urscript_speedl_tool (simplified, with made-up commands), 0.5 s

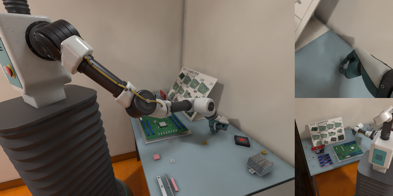R 351 494 613, 4 100 1, 95 -4 32, 1, tips 15 35 124, 17 57 126, 6 44 68, -10 40 60, -21 41 54. Base. Camera 510, -2 41 91, 100 6 0

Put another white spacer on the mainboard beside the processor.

speedl(in_tool([0.027, -0.066, -0.053, 0.00, 0.00, 0.00]), a=5)
rq_move(255)
set_thumb([0.000, 0.000, 0.000])
set_index([0.000, 0.000, 0.000])
set_middle([0.000, 0.000, -0.006])
set_ring([0.000, 0.002, -0.003])
set_little([-0.002, 0.001, -0.006])
set_base([0.000, 0.000, 0.000])
